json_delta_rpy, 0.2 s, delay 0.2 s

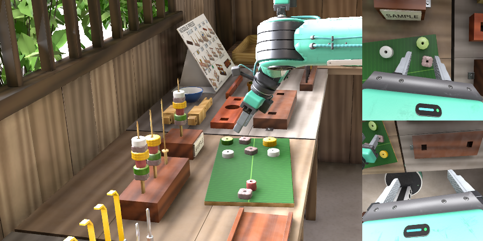R 471 -382 310, 0 0 -100, 0 -100 0, 110. L 588 -167 75, 47 -14 -87, -28 -96 0, 50. Camera 476 1330 608, 18 -93 -32, -98 -17 -6

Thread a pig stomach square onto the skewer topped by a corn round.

{"right": {"position": {"x": 0.0, "y": 0.3, "z": 0.1}}, "left": {"position": {"x": 0.0, "y": -1.6, "z": -1.5}}}
